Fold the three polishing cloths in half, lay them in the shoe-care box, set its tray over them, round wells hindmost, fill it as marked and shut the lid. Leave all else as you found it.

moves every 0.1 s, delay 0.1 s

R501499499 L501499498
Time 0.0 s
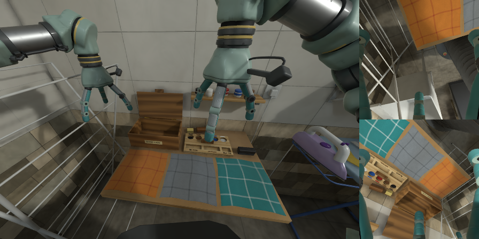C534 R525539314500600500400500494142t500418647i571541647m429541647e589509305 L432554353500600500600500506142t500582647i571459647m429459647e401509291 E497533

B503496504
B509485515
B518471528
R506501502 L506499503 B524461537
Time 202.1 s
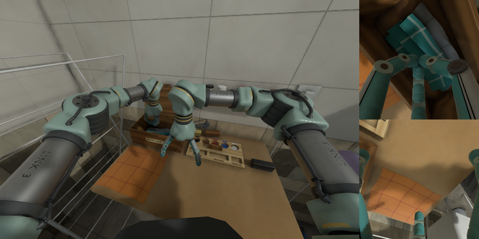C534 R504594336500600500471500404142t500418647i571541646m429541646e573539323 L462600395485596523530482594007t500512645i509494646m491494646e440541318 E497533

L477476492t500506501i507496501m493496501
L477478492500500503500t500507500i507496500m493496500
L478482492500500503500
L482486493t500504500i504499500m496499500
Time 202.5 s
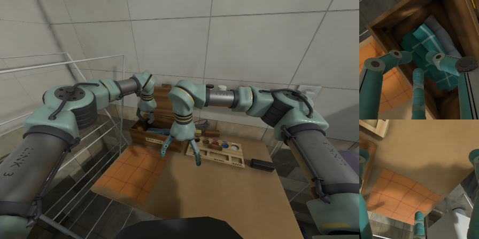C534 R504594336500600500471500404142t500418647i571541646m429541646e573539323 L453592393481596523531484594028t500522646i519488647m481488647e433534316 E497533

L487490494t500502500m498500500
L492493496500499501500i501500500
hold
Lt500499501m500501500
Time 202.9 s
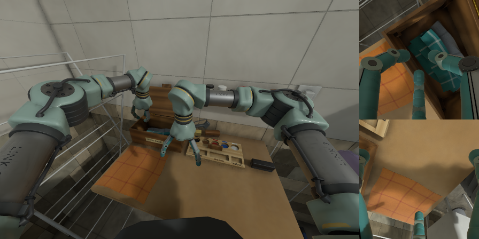C534 R504594336500600500471500404142t500418647i571541646m429541646e573539323 L450589392480595523530484594032t500524646i521488647m480488647e431532315 E497533

hold
Lt500499500
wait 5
L502502500t500495500i495503500m505503500
L504505501500500499500
L507510503t500495500i495503500m506503500
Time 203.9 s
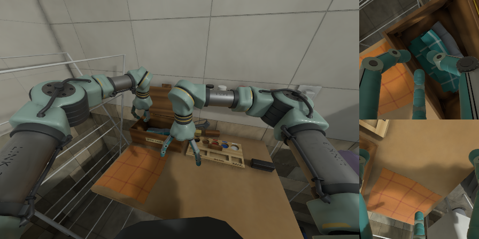C534 R504594336500600500471500404142t500418647i571541646m429541646e573539323 L450590392479595522530484594026t500520647i519489647m482490647e431532315 E497533

L509513504501501498500t500495500i495503499m506503499
L510516506501501498500t500495500i495503499m506503499
L511519506501501497500t500495500i495503500m505503500
L511522506501500497500t500495500i496502500m504502500
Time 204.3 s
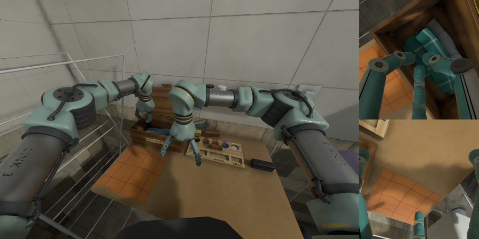C534 R504594336500600500471500404142t500418647i571541646m429541646e573539323 L454596395482596523531483594011t500513647i512493646m489494647e435537317 E497533

L510523505501500497500t500495500i496502500m504502500
L508524505501500498500t500495500i496503500m505503500
L508524504501501498500t500495500i496503500m505503500
L508524503502501498500t500495500i496503500
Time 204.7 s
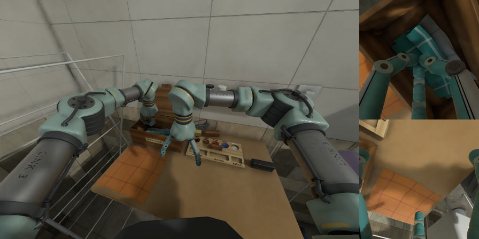C534 R504594336500600500471500404142t500418647i571541646m429541646e573539323 L457605397485596524530482594001t500508647i508496647m493496648e437543318 E497533

L507525503t500498499i497501499m503502498
L505525503502500499500t500495497i494503497m507504496
L505526502502500499500t500494497i494504496
L504525501502500499500
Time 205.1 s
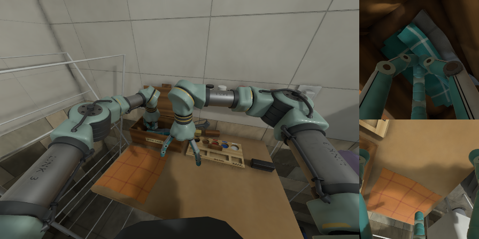C534 R504594336500600500471500404142t500418647i571541646m429541646e573539323 L459614399487596526530479593000t500507647i507496647m494496647e439549319 E497533

L504525501502500499500t500495498
L503523500
L502521500502500499500
L501516499
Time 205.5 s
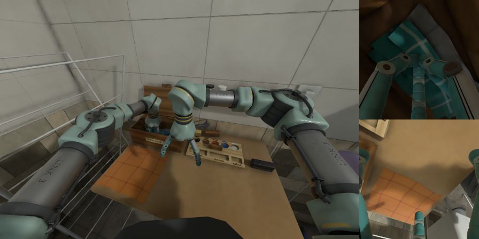C534 R504594336500600500471500404142t500418647i571541646m429541646e573539323 L460622400487596527530478593000t500507647i507496647m494496647e440554319 E497533

L500511499
L501506500501501500500t500486492i483510489m518511488
L502502501502501500500t500477485i473516478m529517477
L502500502503501500500t500473481i468518471m533520470
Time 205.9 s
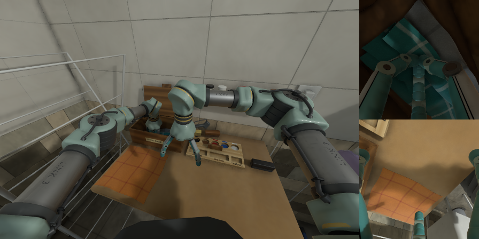C534 R504594336500600500471500404142t500418647i571541646m429541646e573539323 L461626401488595529531476592000t500506647i506497646m495497647e440558320 E497533

L502498502503500500500m532519470
L501498502503500500500i469518472
L502498502503500500500
L502499502503500500500
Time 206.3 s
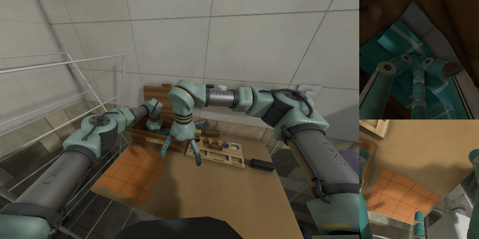C534 R504594336500600500471500404142t500418647i571541646m429541646e573539323 L461626403488594532531473591000t500505646i505497646m495497647e441558320 E497533

L502499503504500500500
L502498503
L501498502503500500500
L501498502503500499500
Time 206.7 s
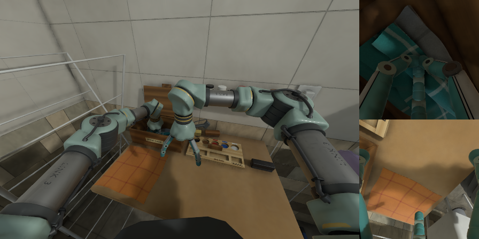C534 R504594336500600500471500404142t500418647i571541646m429541646e573539323 L462626405488593535531470590000t500505646i505497646m495497647e441559320 E497533

L501499502504500499500
L501499502
L502499502503501500500
L502498503503501500500
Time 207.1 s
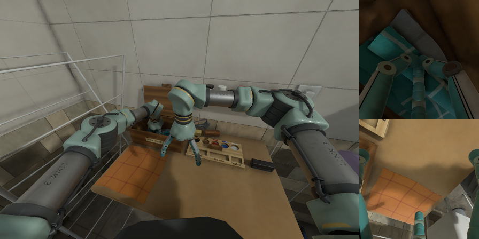C534 R504594336500600500471500404142t500418647i571541646m429541646e573539323 L463626406489592539531466589000t500505646i505497646m495497647e441559320 E497533

L502498503504501500500
L502499503503500499500
L501499502503500499500
L501499502503500499500
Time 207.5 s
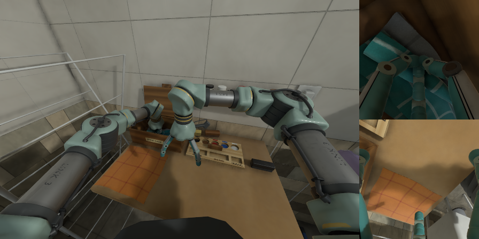C534 R504594336500600500471500404142t500418647i571541646m429541646e573539323 L463626408490590542531463588000t500505646i505497646m495497647e441559320 E497533

L501499502504500500500
L502499503504500499500
L502499503503500499500
L502498503503501499500
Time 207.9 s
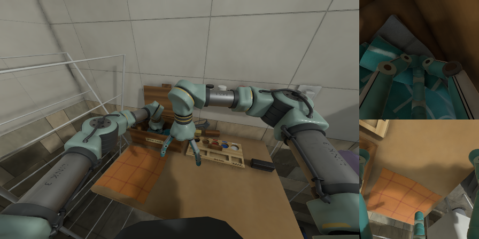C534 R504594336500600500471500404142t500418647i571541646m429541646e573539323 L464626410491589546531459586000t500505646i505497646m495497647e441560320 E497533

L502498502503501499500
hold
L500498499
hold
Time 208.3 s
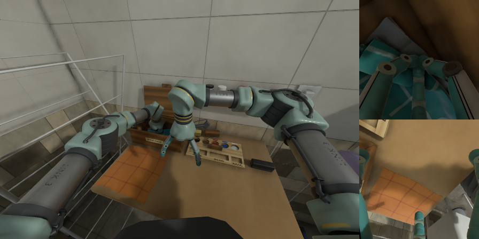C534 R504594336500600500471500404142t500418647i571541646m429541646e573539323 L465626411492587548531457585000t500505646i505497646m495497647e440561319 E497533

hold
hold
hold
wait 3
L499494497
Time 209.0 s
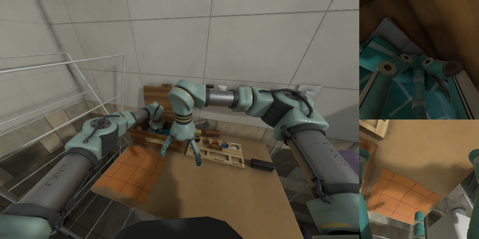C534 R504594336500600500471500404142t500418647i571541646m429541646e573539323 L465626411492587548531457585000t500505646i505497646m495497647e440561320 E497533

L499489495500500501500
L498482493499499501500
L498476490498499501500t500475482m531519471
L496471487496499501500t500481487i476514480m525515479
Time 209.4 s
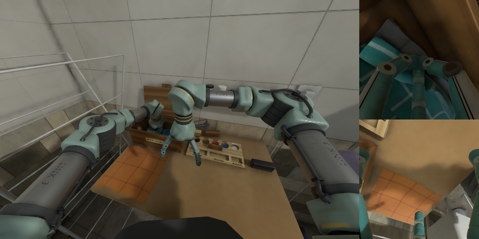C534 R504594336500600500471500404142t500418647i571541646m429541646e573539323 L464621410491588547531458585000t500505646i505497646m495497647e439557319 E497533

L495467485494499502500t500494495i491505493m509506492
L493466483493499502500t500505500i503498500m497499499
L492466481492499503500t500505500i504498500m496497500
L490467480492499503500t500506501i505497501m494496501
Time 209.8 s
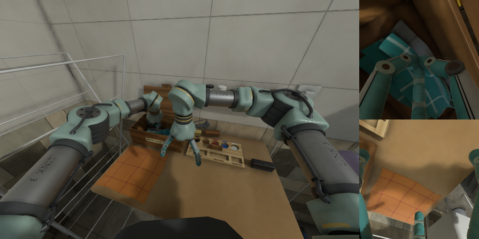C534 R504594336500600500471500404142t500418647i571541646m429541646e573539323 L463612406489590541531464588001t500509646i507496646m493496646e437550319 E497533

L489468479492499503500t500505500i505497500
L488469478492499502500t500508500i507496500m492496500
L488470478492499502500t500503500i503498500m497499500
L487471477492499501500t500509500i508495500m491496499
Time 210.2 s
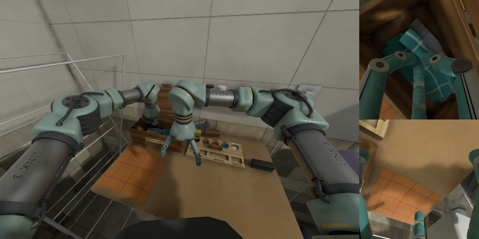C534 R504594336500600500471500404142t500418647i571541646m429541646e573539323 L458600398485594531531474592017t500517646i514492646m486492647e433539317 E497533

L486472477492499501500t500504500i504498500m496498500
L485475478493499501500t500510500i510494500m491494500
L487479480494500501500t500503500i504498500m497498500
L489484484495499501500t500508500i507496500m493496500
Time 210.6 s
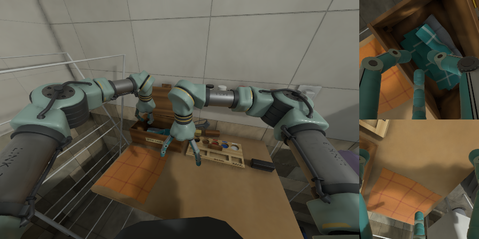C534 R504594336500600500471500404142t500418647i571541646m429541646e573539323 L453592391484596523530482594034t500525647i522488646m479487647e429532314 E497533

L492487488496500501500
L495492492
hold
hold
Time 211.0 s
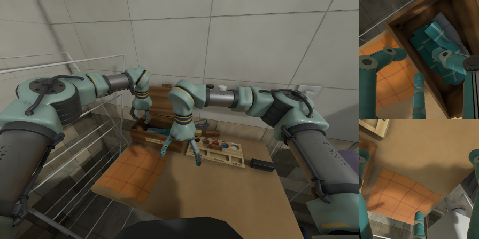C534 R504594336500600500471500404142t500418647i571541646m429541646e573539323 L451588388483596520530486594044t500531646i526485646m474485647e427529313 E497533

hold
B499499501
B495492509
B488478523
R503498497500500500500 B482466536
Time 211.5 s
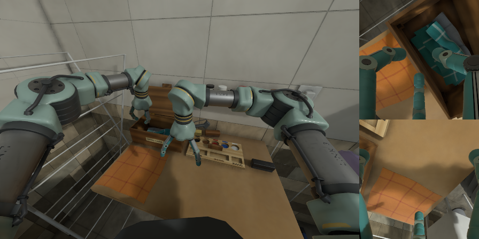C534 R505594335500600500471500404142t500418647i571541646m429541646e575539322 L452589387483597520530486594045t500531646i526485646m474485647e430529310 E497533

B479460542
B480463538
B485474527
B493489512
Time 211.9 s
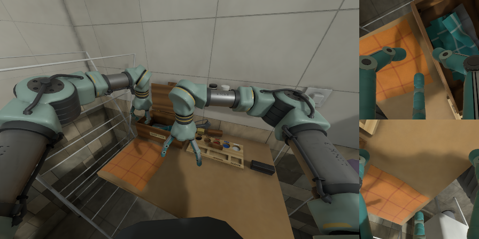C533 R504593336500600501471500404142t500418647i571541646m429541646e571539324 L451587388482596521531485594045t500531646i526485646m474485647e426529314 E497533

hold
hold
hold
hold
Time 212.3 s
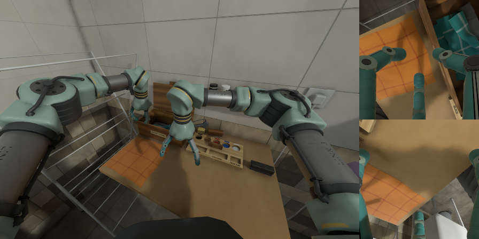C534 R504594336501600500471500404142t500418647i571541646m429541646e574539322 L451590388483597519530486594045t500531646i526485646m474485647e429530313 E497533

hold
hold
hold
hold
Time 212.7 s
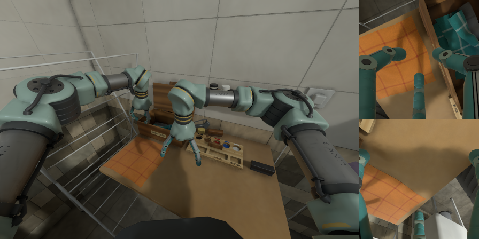C534 R504594336500600500471500404142t500418647i571541646m429541646e572539323 L451588388483596520530486594045t500531646i526485646m474485647e427529314 E497533

hold
hold
hold
R499499498 L498499496t500505500i505497500m495497500
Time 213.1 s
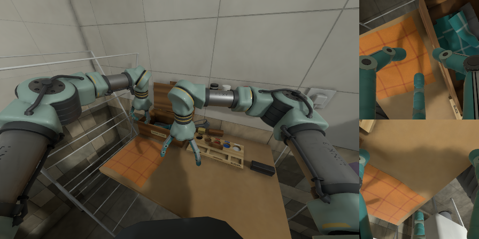C534 R504594336500600500471500404142t500418647i571541646m429541646e573539323 L451589388483596520530486594045t500531646i526485646m474485647e428529313 E497533

R496500499500501500500 L496500495499501499500t500513500i512493500m488493500
R491501499499502500500 L491501493498502499500t500521500i519489500m481489500
R487502499499503500500 L488501491497503498500t500525500i522487500m478487500
R484503499499503501500 L485502489497503498500t500526500i524486500m476486500
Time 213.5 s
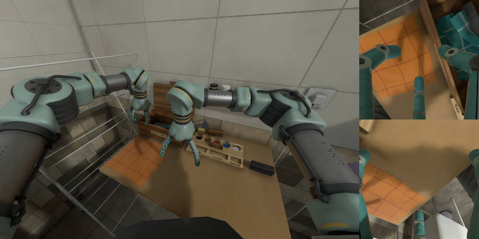C534 R503594336500600500470500405142t500418647i571541646m429541646e571539323 L450589387484597519531487594069t500543647i536479647m464479647e425529313 E497533

R483503499499503501500 L484502488496503498500t500526500i524486500m476486500
R483504499499504501500 L484503487496503498500t500519500i519489500m480489499
R483504498499504501500 L484504487496504498500t500513499i512493499m488493499
R483505499499504501500 L484505487496504498500t500504500
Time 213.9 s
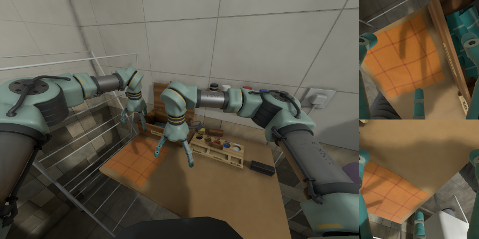C534 R497596336500600498466498406142t500418647i571541646m429541646e567541324 L445590383487598516535490593136t500576647i566462647m434462647e420529311 E497533

R483505499499504501500 L484505487496504498500t500503500
R483505499499504501500 L485506487496504498500
R484506499499504501500 L486506487496504498500
R484506499499504501500 L486506488496503498500
